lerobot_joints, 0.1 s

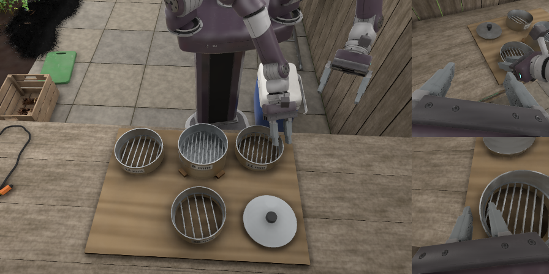R joints -38 15 80 49 88 -26 121, 518 51 62, 70 0 -72, 1 -100 1, 32. L joints 25 8 34 113 99 47 20, 478 207 206, 66 -49 -57, -67 -73 -14, 94. Torso joints 751. Camera 994 -293 826, -57 11 -81, 19 98 1
{"right_j1.pos": -38.4, "right_j2.pos": 14.6, "right_j3.pos": 80.4, "right_j4.pos": 48.5, "right_j5.pos": 88.1, "right_j6.pos": -25.7, "right_j7.pos": 121.2, "right_grip.pos": 34, "left_j1.pos": 25.1, "left_j2.pos": 8.2, "left_j3.pos": 33.7, "left_j4.pos": 113.5, "left_j5.pos": 98.9, "left_j6.pos": 47.1, "left_j7.pos": 20.5, "left_grip.pos": 100, "t1.pos": 751.3}

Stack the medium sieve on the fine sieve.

{"right_j1.pos": -38.4, "right_j2.pos": 14.6, "right_j3.pos": 80.3, "right_j4.pos": 48.6, "right_j5.pos": 88.2, "right_j6.pos": -25.7, "right_j7.pos": 121.1, "right_grip.pos": 0, "left_j1.pos": 25.1, "left_j2.pos": 8.2, "left_j3.pos": 33.7, "left_j4.pos": 113.5, "left_j5.pos": 98.9, "left_j6.pos": 47.1, "left_j7.pos": 20.5, "left_grip.pos": 100, "t1.pos": 751.3}
